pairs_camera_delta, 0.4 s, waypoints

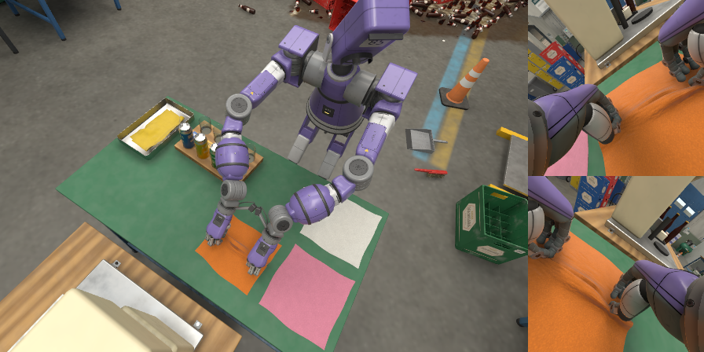R -159 231 1050, -7 53 84, -54 69 -48, 10, tips 16 38 122, 21 59 123, 4 68 124, -12 64 122. L -30 306 1014, -7 53 84, 54 -69 48, 0, tips 17 -49 116, 20 -57 122, 4 -71 123, -13 -71 122. Base. Camera 1035, 6 -53 -85

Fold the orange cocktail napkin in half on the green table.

R: position x=+0 y=+2 z=+6 rotation rx=+0.5 ry=+0.4 rz=-0.1 grip=+7 thumb thumb_x=+0 thumb_y=-7 thumb_z=+2 index index_x=+0 index_y=+3 index_z=+1 middle middle_x=+0 middle_y=-1 middle_z=+0 ring ring_x=+0 ring_y=-4 ring_z=+0 | L: position x=+1 y=+3 z=+5 rotation rx=+0.3 ry=+0.1 rz=-0.2 grip=+14 thumb thumb_x=-2 thumb_y=+15 thumb_z=+7 index index_x=+0 index_y=-2 index_z=+2 middle middle_x=+0 middle_y=+4 middle_z=+1 ring ring_x=+0 ring_y=+11 ring_z=+0 | base forward=+0 left=+0 turn_left=+0.0
